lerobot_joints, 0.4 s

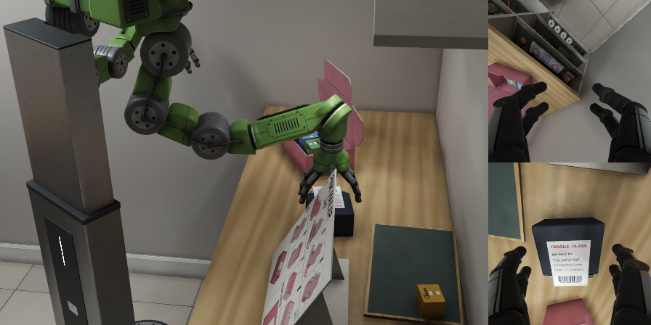R joints 46 -21 72 55 57 -135 -128, 377 -466 963, 8 7 -99, -69 73 -1, 126, tips 18 -74 146, 18 74 147, -18 74 147, -18 -74 147. L joints 26 -8 80 44 79 -135 -70, 553 295 1088, 30 -36 -88, 30 91 -27, 70, tips 18 43 147, 18 -43 147, -18 -43 147, -18 43 147. Torso joints 807. Base. Camera -883 -1430 1931, 61 63 -48, 70 -71 -3
{"right_j1.pos": 46.2, "right_j2.pos": -21.1, "right_j3.pos": 72.5, "right_j4.pos": 55.5, "right_j5.pos": 56.7, "right_j6.pos": -134.9, "right_j7.pos": -127.5, "right_grip.pos": 100, "right_thumb_x.pos": 18.5, "right_thumb_y.pos": -74.4, "right_thumb_z.pos": 145.9, "right_index_x.pos": 18.4, "right_index_y.pos": 73.9, "right_index_z.pos": 146.6, "right_middle_x.pos": -18.4, "right_middle_y.pos": 73.9, "right_middle_z.pos": 146.6, "right_ring_x.pos": -18.4, "right_ring_y.pos": -73.6, "right_ring_z.pos": 146.8, "left_j1.pos": 25.6, "left_j2.pos": -8.2, "left_j3.pos": 80.3, "left_j4.pos": 43.9, "left_j5.pos": 78.8, "left_j6.pos": -134.8, "left_j7.pos": -69.7, "left_grip.pos": 55, "left_thumb_x.pos": 18.2, "left_thumb_y.pos": 42.6, "left_thumb_z.pos": 146.7, "left_index_x.pos": 18.4, "left_index_y.pos": -43.0, "left_index_z.pos": 147.0, "left_middle_x.pos": -18.4, "left_middle_y.pos": -42.6, "left_middle_z.pos": 146.7, "left_ring_x.pos": -18.4, "left_ring_y.pos": 42.6, "left_ring_z.pos": 146.7, "t1.pos": 806.7, "forward.pos": 0.0, "left.pos": 0.0, "turn_left.pos": 0.0}

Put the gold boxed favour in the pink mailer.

{"right_j1.pos": 48.9, "right_j2.pos": -9.0, "right_j3.pos": 70.6, "right_j4.pos": 45.5, "right_j5.pos": 53.8, "right_j6.pos": -129.9, "right_j7.pos": -112.0, "right_grip.pos": 100, "right_thumb_x.pos": 18.5, "right_thumb_y.pos": -74.4, "right_thumb_z.pos": 147.0, "right_index_x.pos": 18.4, "right_index_y.pos": 73.8, "right_index_z.pos": 146.7, "right_middle_x.pos": -18.4, "right_middle_y.pos": 73.8, "right_middle_z.pos": 146.7, "right_ring_x.pos": -18.4, "right_ring_y.pos": -74.2, "right_ring_z.pos": 146.3, "left_j1.pos": 25.6, "left_j2.pos": -8.2, "left_j3.pos": 80.3, "left_j4.pos": 43.9, "left_j5.pos": 78.9, "left_j6.pos": -134.8, "left_j7.pos": -69.7, "left_grip.pos": 55, "left_thumb_x.pos": 18.3, "left_thumb_y.pos": 43.0, "left_thumb_z.pos": 146.1, "left_index_x.pos": 18.4, "left_index_y.pos": -42.7, "left_index_z.pos": 146.9, "left_middle_x.pos": -18.4, "left_middle_y.pos": -42.4, "left_middle_z.pos": 146.7, "left_ring_x.pos": -18.4, "left_ring_y.pos": 42.3, "left_ring_z.pos": 146.1, "t1.pos": 806.7, "forward.pos": 0.0, "left.pos": 0.0, "turn_left.pos": 0.0}
